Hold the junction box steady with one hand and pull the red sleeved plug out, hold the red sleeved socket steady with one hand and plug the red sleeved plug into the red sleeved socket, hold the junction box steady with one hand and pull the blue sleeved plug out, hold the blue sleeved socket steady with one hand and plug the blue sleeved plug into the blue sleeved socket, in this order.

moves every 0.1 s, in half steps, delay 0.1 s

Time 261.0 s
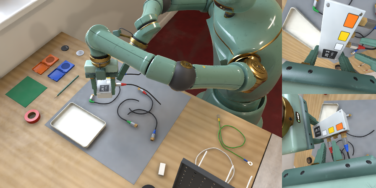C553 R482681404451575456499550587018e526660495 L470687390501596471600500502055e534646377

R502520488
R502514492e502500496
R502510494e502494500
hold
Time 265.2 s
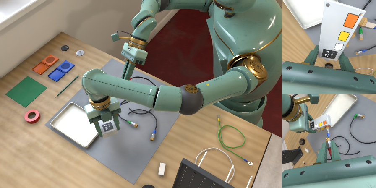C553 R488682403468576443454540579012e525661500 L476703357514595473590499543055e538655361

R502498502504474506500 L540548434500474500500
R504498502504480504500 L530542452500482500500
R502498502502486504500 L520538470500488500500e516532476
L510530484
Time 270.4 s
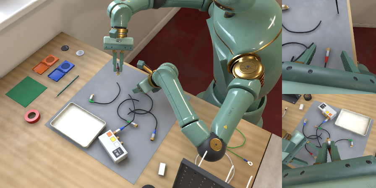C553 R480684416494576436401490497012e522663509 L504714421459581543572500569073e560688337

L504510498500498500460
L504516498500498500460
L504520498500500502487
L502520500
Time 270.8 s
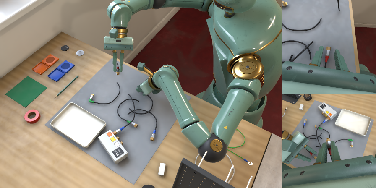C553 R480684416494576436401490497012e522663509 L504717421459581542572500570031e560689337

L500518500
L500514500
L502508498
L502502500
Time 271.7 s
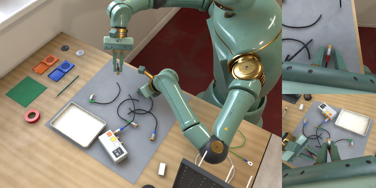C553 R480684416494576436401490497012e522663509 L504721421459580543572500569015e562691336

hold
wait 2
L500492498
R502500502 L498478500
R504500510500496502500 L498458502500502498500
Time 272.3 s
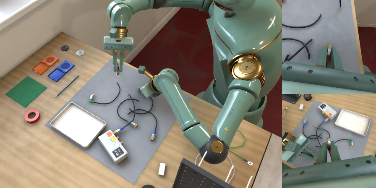C553 R480685416494576436401490497012e522663509 L504721421459580543572500570013e562691336

R504502520500490506500 L496444506502504498500
R506506534502482512500 L490438508502506496500
R510508546502476518500 L486436510502508496500
R510510556502472520500 L486434512502512494500
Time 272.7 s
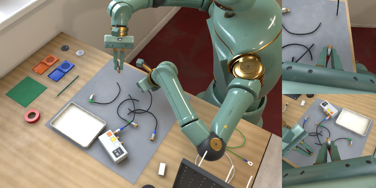C553 R481685421495577436402485490012e521664514 L503710422461581544574498568013e558687338

R508512560502472520500 L486438514502512494500
R506512564504472520500 L484446514502512494500
R504512566504472520500 L484454512502510496500
R506510562502472520500 L486460510504510496500
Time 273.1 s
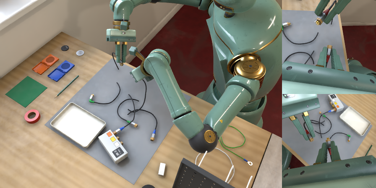C553 R483688433496577436410470469012e521666527 L499697424469582549579494561013e551681342

R508510550500476516500 L488466508504508496500
R512506524502484512500 L492476506502506498500
R516502498502490508500 L496488504500504498500
R520498480 L500494500
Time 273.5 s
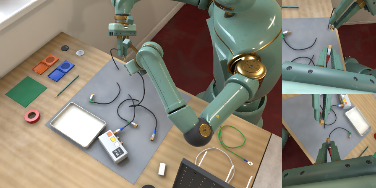C553 R485690444497577437421460454012e522668537 L497690426475581552583490555013e548678345

R520496472
R516496476
R512498484
R508498492
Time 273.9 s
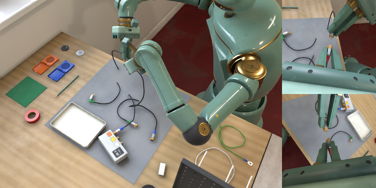C553 R488690439498578437422459453012e522668535 L496689426476582552583489555013e547677346

hold
hold
hold
R502498498
R504498496
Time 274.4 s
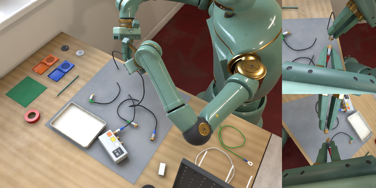C553 R489690438498578437422459453012e521668534 L496689426476582552583489555013e547677346

R506498496498500502500
R506498496
R506500494
R506500494500498500500
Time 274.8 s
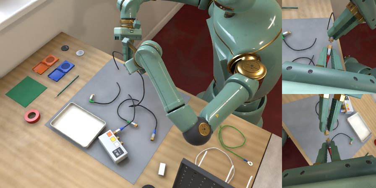C553 R490690437497577436422458453012e521668534 L496689426476582552583489555013e547677346

R506498494
R506498494
R506498494
R504498496498500500500
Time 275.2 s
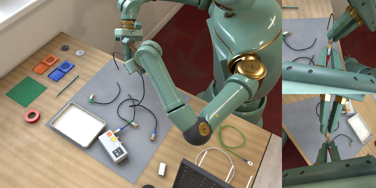C553 R491690435497577436423458452012e521668533 L496689426476582552583489555013e547677346

R504498496
hold
hold
R504498496
R506498494
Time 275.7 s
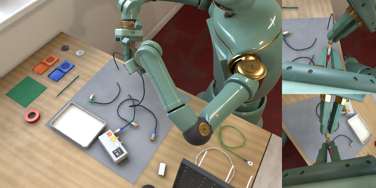C553 R491690435497577436423458453012e521668533 L496689426476582552583489555013e547677346

R508498490498500498500
R510498488
R510498486496498498500
R512498484
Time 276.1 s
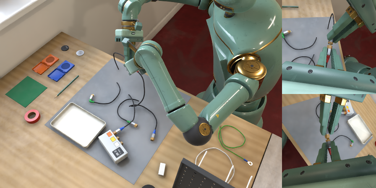C553 R491690434497577436422458453012e521668532 L497689426476582552583489555013e547677345

R514498482496498498500
R514498482 L498500508
R514498484
hold
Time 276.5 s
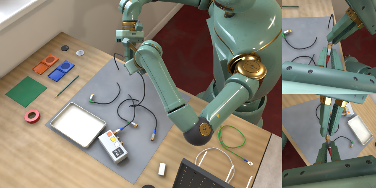C553 R492690432497576435422458454012e521668532 L497689425476582551583489555013e548677345

hold
R508498492
R506498496498498500500
R504498500500498500500
R502500504500498500500
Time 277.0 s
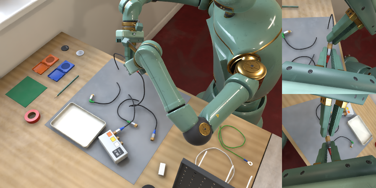C553 R492690433497576436422458453012e521668532 L497689426476582552583490555013e547677345

R500500504500500502500
R498498506502500502500
R500498506
hold
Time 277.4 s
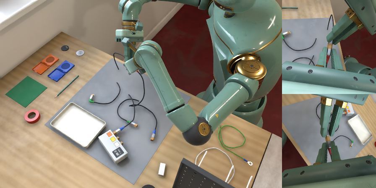C553 R492690434497577436423458453012e521668532 L496689426476582552583490555013e547677346

hold
hold
R500498502500500500517
hold
hold
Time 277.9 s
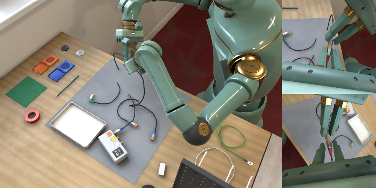C553 R492690434497577436423458453023e521668532 L496689427476582553583489555013e547677346

hold
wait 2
R502494506
R500486512
R498478522 L502500502
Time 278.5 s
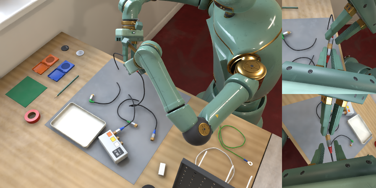C553 R492689435497577436423458453029e521667533 L496689426476582552583489555013e547677346

R498474528500502502500 L502506502500498502500
R498476524502504504500 L504520502498492504500
R496480516502508508500 L504538502496486506500
R498488508502510512500 L504562502496480508500
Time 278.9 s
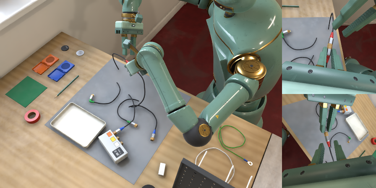C553 R491684440494577437423456454029e522665537 L497692427472582550581492558013e548678345

R498494504502510512500 L506582504498478508500
R500496500502510510500 L506586504498480506500
R500496498500510510500 L506582502498482504500
R500496500500506508500 L506566502498488504500
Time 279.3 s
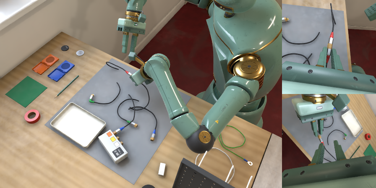C553 R490683441482577439423450460029e523662539 L497710427461581543571497570013e551686343

L504548502498494502500
R502498500500502502500 L502530500
R502500500 L502520500
L502512500
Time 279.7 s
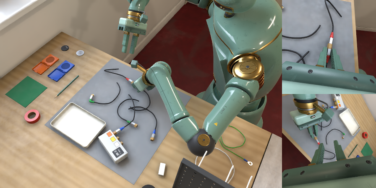C553 R490683441478577439424448462029e523662539 L498720428458581541568498574013e553692343

L502508500
hold
L500504500500500500500
hold
hold
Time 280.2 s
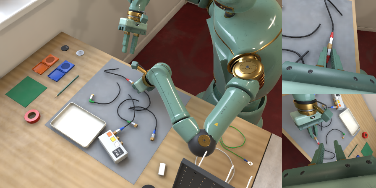C553 R490683441478577439424448462029e523662539 L498721428457580541568498574013e554693343

L500506500500500500516
hold
hold
hold
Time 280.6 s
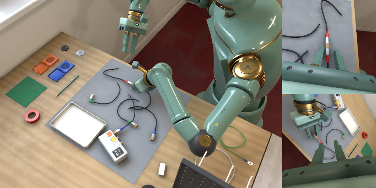C553 R490683441478576439424448462029e523662539 L498721428457580541568498573029e554693343

hold
hold
hold
L498490498
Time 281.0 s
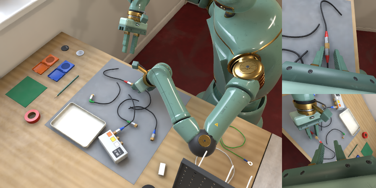C553 R490683441478576439424448462029e523662539 L498721428457580542568498573029e554693343

L498476498
L500464500
L502464500
L500478500
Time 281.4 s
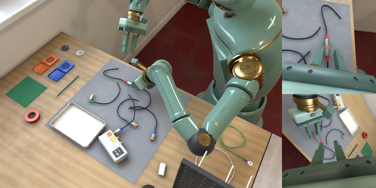C553 R490683440478577439424448462029e523662539 L498717427457581541568498574029e553691343

hold
hold
L502498500
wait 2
R500496498498504498496 L498496492496498496540
R500494494496510494500 L494494480492498490540
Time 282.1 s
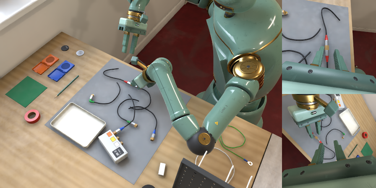C553 R490683441478577439424448462029e523662539 L498714427457580541568498574029e552690343

R500492490492518490500 L488492464486498484529
R500490486490524488500 L484488450480496480500
R500486484488528488500e496508488 L484486444476494478500
R498486482488530488500 L482484440474494476500
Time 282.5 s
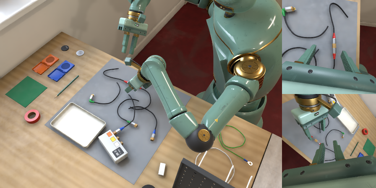C553 R490682439476575438416452474025e523662538 L495713420466588532566499575073e550684344

R496488482488530486500 L482484438474494474500
R498486484486530486500 L482484438474494476500
R498486484486530486500 L482482438474494476500
R498486484488528486500 L484480440474494474500
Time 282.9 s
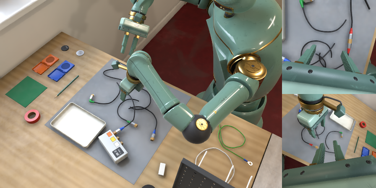C553 R489679435469572438408460499025e522663535 L491710407482598513563501578073e546674347

R498486484488528486500 L484482438474494474500
R498486484486530486500 L482482436474496476500
R498486484488530486500 L482482436474496478500
R500486482488530488500 L486484434476498478500
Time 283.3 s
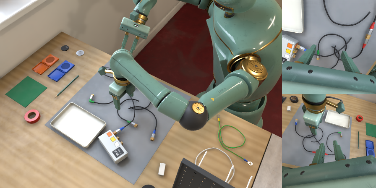C553 R488676431463569438407471524025e522663531 L487706393501600494560504580073e542662353

R502486478488532488500 L490492426482504482500
R506486474490532488500 L493500418488510486500
R506484470490532490500 L497510410492516490500
R508482468490532492500 L501514408496518492500
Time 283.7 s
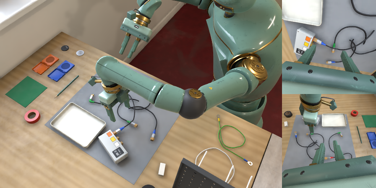C553 R488674426455568442413483547025e522660525 L484704377515597481563505578073e541656357

R508482468490532490500 L501516408498520492500
R508484470492532490500 L501516406498520494500
R508484472492532490500 L501516410496520494500
R508484472492530492500 L501514418496518494500
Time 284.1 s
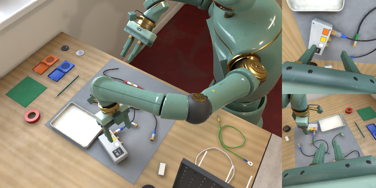C553 R489670419447568449427494568025e523655515 L484708357518596478574502567073e544656352

R506488480494522494500 L502510440498512494500
R504492488496514496500 L502506460500508496500
R504496496498506498500 L500502482
hold
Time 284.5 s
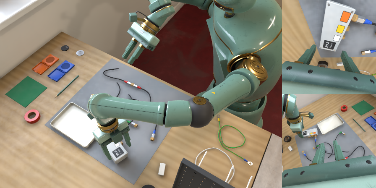C553 R490668415442569456440501580025e525652508 L484711343520595475581499559073e545657351

R502498500 L502498502498500500500
hold
L500500500
L500504500
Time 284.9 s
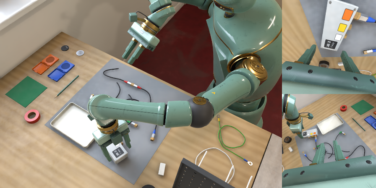C553 R490668414442569456440501580025e525651507 L484711342520595474581499559073e545657351

L502510502
L502518502
L502526502
L502528502
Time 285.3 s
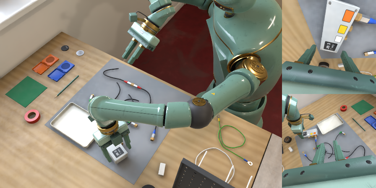C553 R490668414442568456440501580025e525652507 L484714343520595474581500559073e545659351

L502526502
L502518502
L502512500
hold
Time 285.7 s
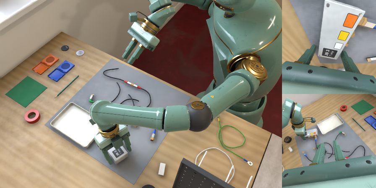C553 R490668414442569456440501580025e525652507 L484719343520595474581500559073e545662350

hold
hold
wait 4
L502496502500500500460
L502496502500500500460
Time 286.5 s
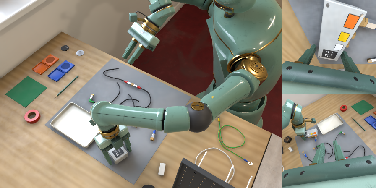C553 R490668414442569456440501580025e525652507 L484720343520595474581500559073e545662350

L502498500500500500460
L500498500500500500490
L500498500500500500490
L502498500498500500490
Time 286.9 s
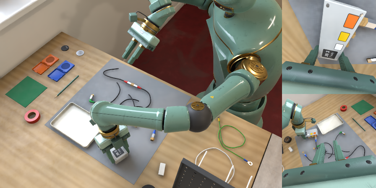C553 R490668414442569456440501580025e525652507 L484720343520595474581499559054e545662350

hold
hold
L502500500500502500500
hold
L502498500
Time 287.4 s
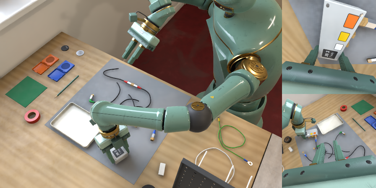C553 R490668414442569456440501580025e525652507 L484720343519595474581500559054e545662350

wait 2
L502486500
L502470500
L500446502
R502498500500502500500 L500428502
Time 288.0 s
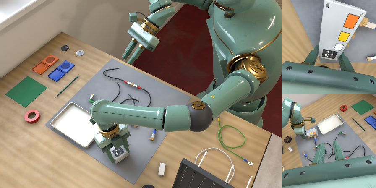C553 R490668414442569456440501580025e525652507 L484717343519594473581500558054e545661350

R502502500500504500500 L500422512502502502500
R502506500500508500500 L500426526504506504500
R502516500502518498500 L496438550506512506500e506474506
R502526500504526494500e514478476 L494450572508518508500
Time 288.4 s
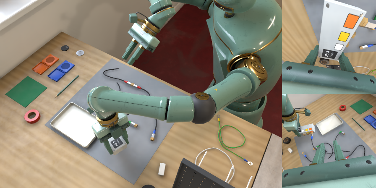C553 R490668414441569458443501582025e525651506 L484702345517595474583500556054e546652352

R504528500504530494500 L495460588508524508500
R504526502502532494500e518478468 L495464596506528506500
R504520502502532494500e522474466 L497470598500528500500
R502514502504530494500 L497472598496530496500
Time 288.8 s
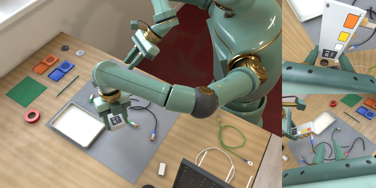C553 R490675414436572473462501592025e528647500 L482693363508597477591503541054e546648354

R502510502504526496500 L497474594492530496500
R504508502502524496500 L499476586492528494500
R504504502502518496500 L500482566494520496500
R502502500502512498500 L500488542496512498500
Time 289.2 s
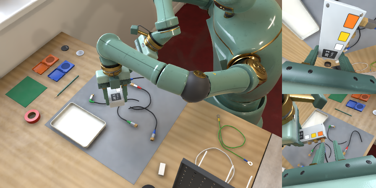C553 R490677414435575488482501598025e533644492 L481687384505595470598501520054e541642365

L502494520498506498500
L502496506
hold
hold
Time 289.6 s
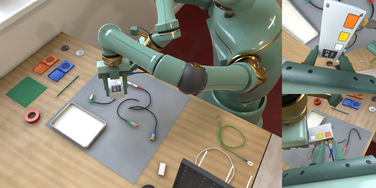C553 R490678414435576492488500599025e534644490 L481686389505594467599500514054e540640369

hold
hold
hold
R502504502498500500500
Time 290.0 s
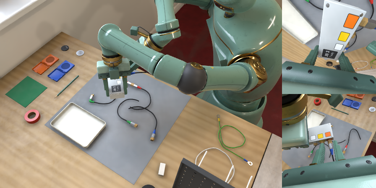C553 R490678414435576492488500599025e534644490 L481686389505594467599500514054e540641370

R502512502
R502520500498500498500
R502526500498498498500
R502526500
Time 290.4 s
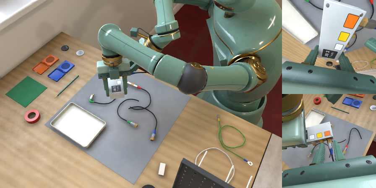C553 R490681415436576491488501599025e533645491 L481686389505594467599500514054e540641369

R502524502
R502518500
R502510500
hold
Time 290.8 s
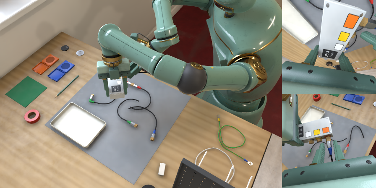C553 R490686414436576490487502599025e531648492 L481686389505594467599500514054e540641369

R502500502
hold
hold
R502498500500500500475
hold
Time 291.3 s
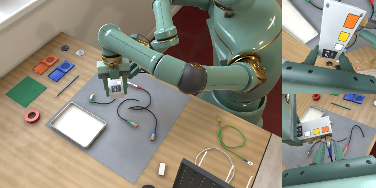C553 R490687415436576490487502599025e531648492 L481686389505594467599500514054e540641369

hold
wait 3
R504498500
R508498502
R514498502
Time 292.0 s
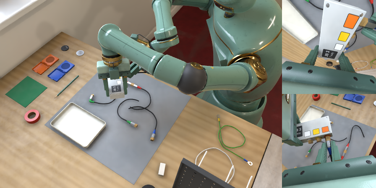C553 R490687415436576490487502599013e531648492 L481686389505594467599500514054e540641369

R518498502
R520498502
R522498502
R526498502
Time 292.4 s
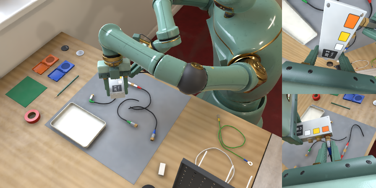C553 R492687415435576490487502599013e531648492 L482686390505594468599498511055e540640369

R528498502 L496496496500494504500
R526498502
R524498502 L492496494
hold
